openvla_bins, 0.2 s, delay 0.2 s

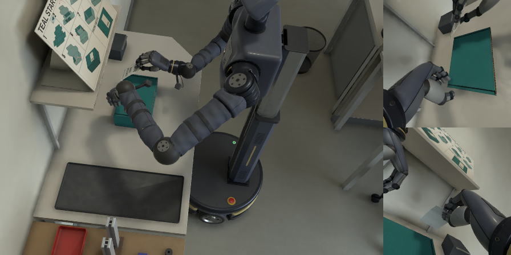R -237 -273 1751, -91 14 39, -40 -54 -74, 0, tips 15 41 124, 21 52 125, 4 52 125, -12 49 121, -27 50 109. L -292 -91 1675, -3 64 77, 50 68 -54, 30, tips 15 -24 124, 21 -70 125, 4 -70 125, -13 -70 121, -28 -72 109. Base. Camera 1531, 10 -54 -83

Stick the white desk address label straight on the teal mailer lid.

132 148 134 128 128 127 0 128 128 128 128 128 128 128 128 128 128 128 128 128 128 128 128 128 128 128 128 128 80 128 128 128 128 128 128 128 128 128 128 128 128 128 128 128 128 128 128
